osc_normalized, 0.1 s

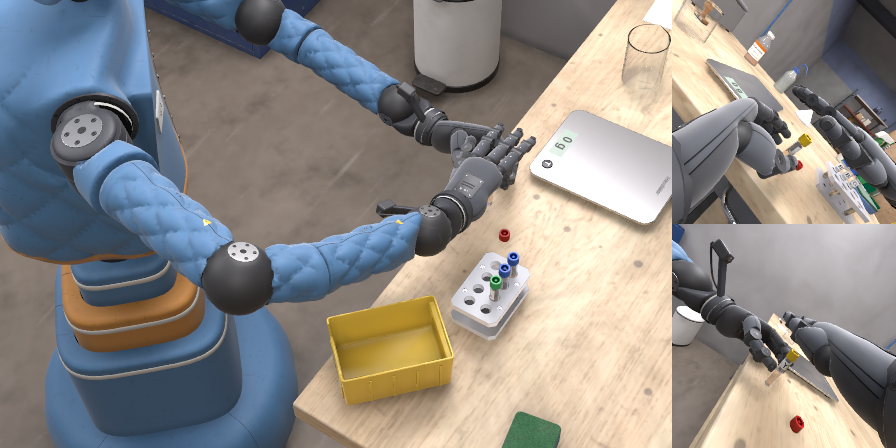R 636 -280 48, 37 36 -86, 61 60 51, 26, tips 58 103 74, 33 143 96, 6 149 106, -22 144 97. L 651 -255 41, 2 -100 -10, -100 -2 0, 28, tips 16 -24 124, 26 -69 125, 6 -69 125, -13 -40 67. Camera 314 -1375 1409, 5 62 -78, 98 -17 -7

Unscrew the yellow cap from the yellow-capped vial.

[-0.001, -0.001, -0.003, 0.003, 0.002, -0.070, 0.45, 0.000, 0.000, 0.000, 0.000, 0.000, 0.000, 0.000, 0.000, 0.000, 0.000, 0.000, 0.000, 0.000, -0.011, 0.001, 0.000, 0.000, 0.000, 0.46, 0.000, -0.010, 0.000, -0.001, 0.008, 0.000, 0.000, 0.007, 0.000, 0.000, 0.000, 0.000]
